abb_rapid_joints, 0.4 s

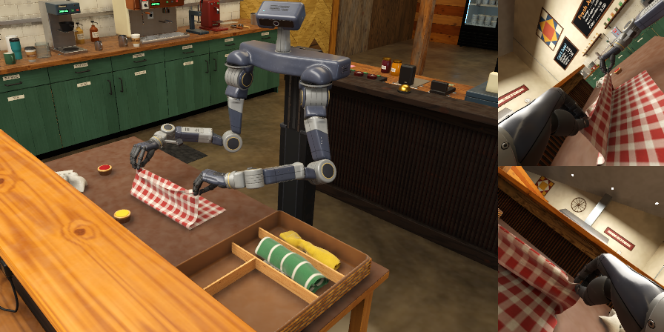R joints 2 15 36 85 65 -56 -74, 586 -310 118, 66 18 -73, 70 19 69, 0, tips 15 44 122, 22 56 126, 3 54 125, -13 49 122, -27 51 110. L joints 44 36 -61 78 97 -51 -77, 565 55 136, 36 -52 -78, -27 74 -62, 0, tips 17 -41 125, 18 -55 127, 4 -48 126, -13 -47 122, -28 -49 109. Torso joints 648. Base. Camera 1497 1201 964, -65 -62 -44, -69 72 0
T_ROB_R: MoveAbsJ [1.5,14.7,36.4,85.2,64.7,-55.7,-74.4], vmax, fine, tool0;
T_ROB_R: g_MoveTo 0.0;
T_ROB_R: Set_thumb [14.7,43.7,122.4];
T_ROB_R: Set_index [21.9,56.1,126.0];
T_ROB_R: Set_middle [3.4,53.8,125.4];
T_ROB_R: Set_ring [-12.5,48.8,121.8];
T_ROB_R: Set_little [-27.4,50.7,109.6];
T_ROB_L: MoveAbsJ [44.2,35.9,-61.0,77.8,97.4,-51.4,-77.4], vmax, fine, tool0;
T_ROB_L: g_MoveTo 0.0;
T_ROB_L: Set_thumb [16.7,-41.2,125.3];
T_ROB_L: Set_index [18.4,-54.7,126.6];
T_ROB_L: Set_middle [4.1,-47.8,125.6];
T_ROB_L: Set_ring [-12.9,-47.4,121.7];
T_ROB_L: Set_little [-27.6,-48.9,108.7];
Set_torso [648.4];
Set_base [0.0,0.0,0.0];

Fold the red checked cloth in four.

T_ROB_R: MoveAbsJ [0.7,9.5,36.9,86.9,68.0,-53.9,-76.5], vmax, fine, tool0;
T_ROB_R: Set_thumb [17.9,66.5,111.4];
T_ROB_R: Set_index [20.0,39.9,119.5];
T_ROB_R: Set_middle [4.7,46.2,122.0];
T_ROB_R: Set_ring [-12.6,48.8,121.8];
T_ROB_R: Set_little [-27.3,50.6,109.6];
T_ROB_L: MoveAbsJ [49.1,29.8,-63.4,81.3,93.6,-53.4,-83.7], vmax, fine, tool0;
T_ROB_L: Set_thumb [17.3,-67.3,113.9];
T_ROB_L: Set_index [19.3,-37.7,120.1];
T_ROB_L: Set_middle [4.9,-40.5,122.3];
T_ROB_L: Set_ring [-12.8,-47.8,121.6];
T_ROB_L: Set_little [-27.7,-48.9,108.7];
